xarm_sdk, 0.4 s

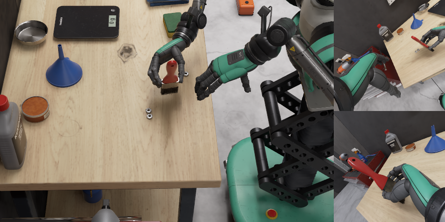R 503 120 108, -12 93 -35, 99 13 0, 45, tips 15 17 124, 21 77 125, 4 77 125, -13 77 122, -28 73 109. L 384 321 283, 0 0 -100, -100 0 0, 96, tips 15 12 123, 21 -106 124, 4 -106 125, -13 -107 122, -28 -104 102. Camera 582 1242 1271, -4 -65 -76, -100 4 3
right.set_servo_cartesian([502.9, 120.4, 108.1, -179.3, -69.3, 96.8])
right.set_gripper_position(398)
right.move_thumb(14.8, 17.1, 124.4)
right.move_index(21.1, 77.1, 125.5)
right.move_middle(4.3, 76.8, 125.5)
right.move_ring(-12.8, 76.7, 121.8)
right.move_little(-27.8, 73.0, 109.3)
left.set_servo_cartesian([384.4, 320.6, 283.3, 179.9, 0.0, -90.0])
left.set_gripper_position(850)
left.move_thumb(15.0, 12.0, 123.1)
left.move_index(21.1, -105.7, 124.2)
left.move_middle(4.0, -106.2, 125.3)
left.move_ring(-12.6, -106.9, 121.5)
left.move_little(-28.2, -104.4, 102.2)

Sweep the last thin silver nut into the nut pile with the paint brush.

right.set_servo_cartesian([473.4, 72.1, 104.2, -176.5, -60.9, 79.4])
right.set_gripper_position(266)
right.move_thumb(16.4, 49.1, 115.4)
right.move_index(20.0, 59.1, 122.0)
right.move_middle(4.0, 66.3, 123.3)
right.move_ring(-12.4, 72.5, 120.8)
right.move_little(-27.7, 72.9, 109.3)
left.set_servo_cartesian([383.5, 320.9, 283.6, 180.0, 0.0, -89.9])
